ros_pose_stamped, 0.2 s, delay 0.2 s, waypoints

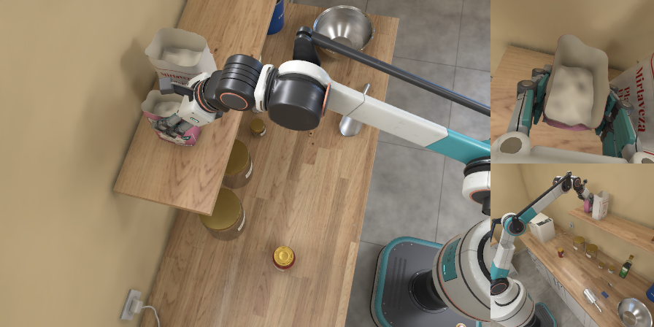R 928 -17 614, 71 0 -71, 0 -100 0, 60. Camera 582 338 1398, 19 -33 -92, -96 -26 -10
pose: {position: {x: 0.9282, y: -0.0167, z: 0.6141}, orientation: {x: -0.924, y: 0.001, z: -0.382, w: 0.001}}
gripper: {position: 0.0598}

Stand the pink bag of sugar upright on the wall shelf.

pose: {position: {x: 0.9288, y: -0.0185, z: 0.5961}, orientation: {x: -0.923, y: 0.002, z: -0.384, w: 0.001}}
gripper: {position: 0.0498}
